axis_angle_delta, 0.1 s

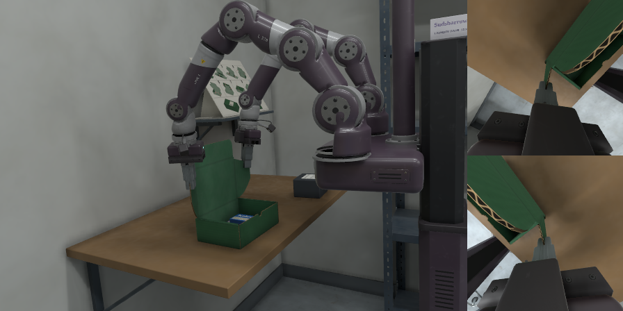R 458 -119 189, 8 13 -99, 84 -54 0, 2. L 491 182 191, 7 -15 -99, -94 -35 -1, 2. Base. Camera -125 1056 433, 47 -87 -16, -88 -46 -8

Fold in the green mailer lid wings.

right position: -0.6 0.5 0.0; rotation: -0.05 0.05 -1.00 8.2; gripper: 0.0
left position: -0.7 -0.4 0.0; rotation: -0.01 0.00 1.00 8.5; gripper: 0.0
base: 0.0 0.0 0.0
